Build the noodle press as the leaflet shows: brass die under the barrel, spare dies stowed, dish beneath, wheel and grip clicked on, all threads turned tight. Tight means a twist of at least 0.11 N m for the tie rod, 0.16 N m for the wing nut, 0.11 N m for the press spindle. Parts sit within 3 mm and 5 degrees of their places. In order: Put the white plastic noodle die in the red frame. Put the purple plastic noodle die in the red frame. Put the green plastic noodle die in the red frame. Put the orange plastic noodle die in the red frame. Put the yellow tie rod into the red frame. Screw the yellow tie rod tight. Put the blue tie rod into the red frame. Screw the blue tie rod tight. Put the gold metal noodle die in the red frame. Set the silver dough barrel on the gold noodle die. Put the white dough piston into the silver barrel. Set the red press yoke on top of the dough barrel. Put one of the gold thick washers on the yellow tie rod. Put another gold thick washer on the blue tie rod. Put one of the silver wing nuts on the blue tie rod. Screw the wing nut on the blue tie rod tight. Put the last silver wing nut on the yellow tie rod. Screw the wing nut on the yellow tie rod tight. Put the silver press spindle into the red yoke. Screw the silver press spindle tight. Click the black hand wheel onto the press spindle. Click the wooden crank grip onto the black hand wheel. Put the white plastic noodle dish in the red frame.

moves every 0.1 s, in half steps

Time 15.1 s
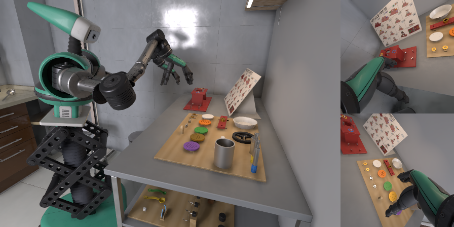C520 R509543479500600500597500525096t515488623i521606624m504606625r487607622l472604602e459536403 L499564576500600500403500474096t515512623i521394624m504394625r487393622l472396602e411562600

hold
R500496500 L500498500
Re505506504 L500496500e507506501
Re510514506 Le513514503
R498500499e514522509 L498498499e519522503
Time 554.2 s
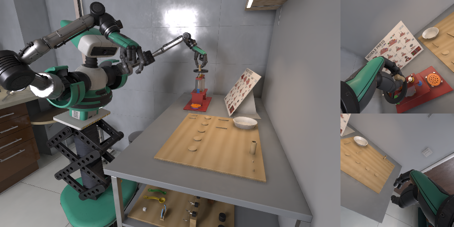C520 R466523432505600498595495470027t514526624i524568625m507568625r490540566l478539560e379519398 L552537596500600500405500530011t516467624i524443625m507439625r490458556l478458551e456526621

L500494500
L500498500t501483494i499506498m499508497r500499500
Lt500494498i500502499m500503499
Lt500501500i500499500m500499500r500501500
Lt500501500i500499500m500499500r500501500
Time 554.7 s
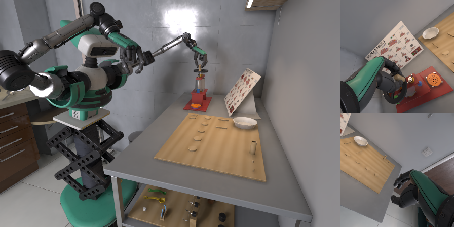C520 R466523432505600498595495470027t514526624i524568625m507568625r490540566l478539560e379519398 L552537596500600500405500530013t515468624i524442625m506439625r490458556l478458551e456526621

Lt500501500i500498500m500498500
Lt500501500i500497500m500497500
Lt500505500i500493500m500494500r500500501l500501501
Lt500507500i500492501r500502503
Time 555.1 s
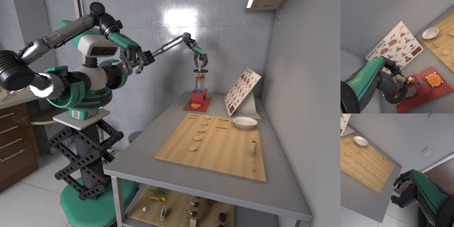C520 R466523432505600498595495470027t514526624i524568625m507568625r490540566l478539560e379519398 L552537596500600500405500530023t515473624i524436625m506433625r490458557l478459552e456526621

Lt500505500r500501506l501502505
Lt500501500r500501504l501501504
Lr500500503l501502503
Lr500500502l501501503
L500496500r500500502
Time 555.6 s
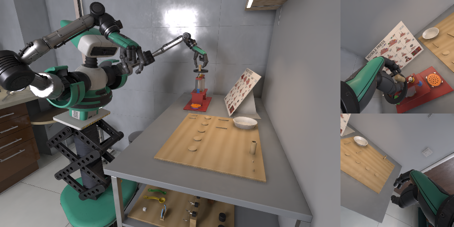C520 R466523432505600498595495470027t514526624i524568625m507568625r490540566l478539560e379519398 L552537596500600500405500530029t515475624i524432626m506432625r490460563l479462557e456526621

L500480500r500500502
L498462499r500500502l500500501
L498446499r500500502l500500501
L501442496t500498500i499502500m500502500l500499501
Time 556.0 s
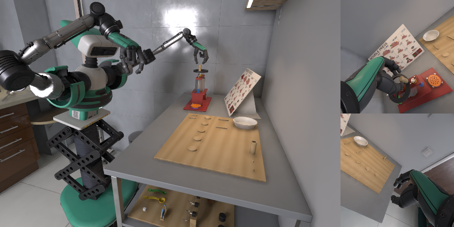C520 R466523432505600498595495470027t514526624i524568625m507568625r490540566l478539560e379519398 L552529596500600500405500530028t515475624i524432626m506432625r490460565l479462559e458523618

L508456475498500493500t500495499i499503499m500502499
L514482452496500489500t500498500i500501500m500502500
L521520434496500483500
L526550422495500481500e496524520
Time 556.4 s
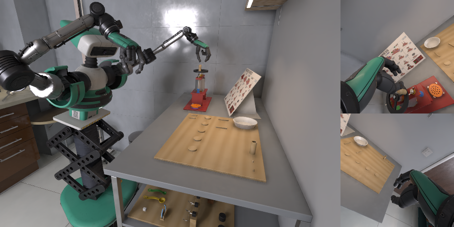C520 R466523432505600498595495470027t514526624i524568625m507568625r490540566l478539560e379519398 L556528585509600498405509530024t515472624i524433626m506434625r490460566l479461559e459522616

L527566418494500479500
L525566417491500479500
L525566417491500479500
L527566415493500481500
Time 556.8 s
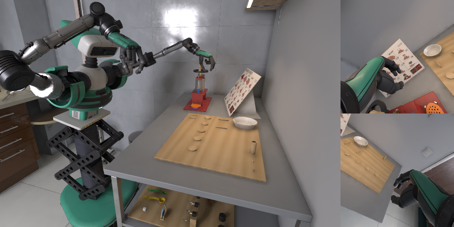C520 R466523432505600498595495470027t514526624i524568625m507568625r490540566l478539560e379519398 L562542568523597493407524529024t515473624i524433626m506434625r490460566l479461559e459528619

L528568417494500479500
L528568417492502478500
L525568417492502478500e516512484
L525566417493500481500e525510477
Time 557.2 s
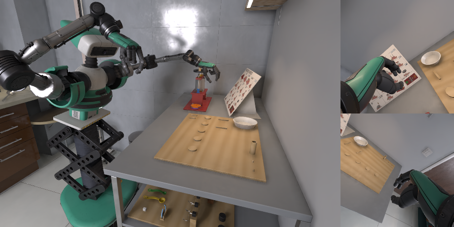C520 R466523432505600498595495470027t514526624i524568625m507568625r490540566l478539560e379519398 L568556551536592488412538528024t515473624i524433626m506434625r490460566l479461559e462532616

L527566418494500479500
L528568417494500479500
L528564417492500478500
L528566417492500478500
